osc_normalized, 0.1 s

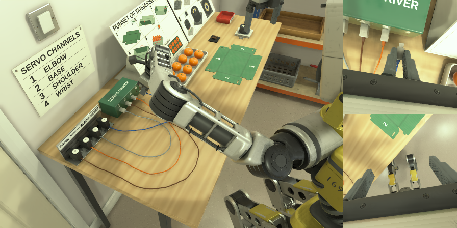R 457 -68 279, 0 0 -100, 0 -100 0, 110. L 582 362 52, 33 25 -91, 59 -80 -1, 13. Base. Camera -168 590 711, 63 -29 -72, -45 -89 -4

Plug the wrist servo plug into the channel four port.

[0.000, 0.000, 0.000, 0.000, 0.000, 0.000, -1.00, 0.006, -0.001, -0.020, 0.000, 0.000, 0.000, 1.00, 0.000, 0.000, 0.000]
